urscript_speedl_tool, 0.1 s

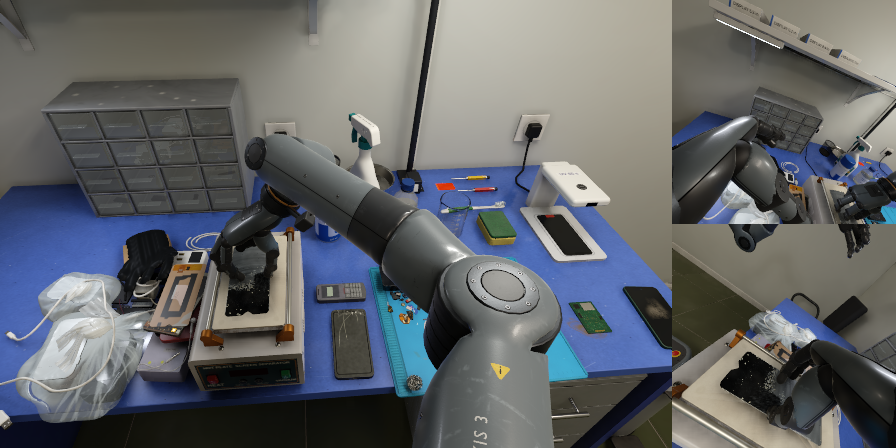R -144 506 455, 1 100 -8, -100 1 -7, 41, tips 18 20 123, 25 66 123, 6 89 125, -13 41 57. L -481 267 367, 80 54 27, 35 -5 -93, 96, tips 17 13 122, 29 -106 124, 6 -107 125, -18 -107 121. Camera 659, 0 66 75, 100 -1 0

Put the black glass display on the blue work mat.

speedl(in_tool([0.015, -0.034, -0.105, 0.01, 0.03, 0.08]), a=5) # right
rq_move(185) # right
set_thumb([0.000, 0.000, 0.000]) # right
set_index([0.000, 0.000, 0.000]) # right
set_middle([0.000, 0.000, 0.000]) # right
set_ring([0.000, 0.000, 0.000]) # right
speedl(in_tool([0.000, 0.000, 0.000, 0.00, 0.00, 0.00]), a=5) # left
rq_move(0) # left
set_thumb([0.000, 0.000, 0.000]) # left
set_index([0.000, 0.000, 0.000]) # left
set_middle([0.000, 0.000, 0.000]) # left
set_ring([0.000, 0.000, 0.000]) # left
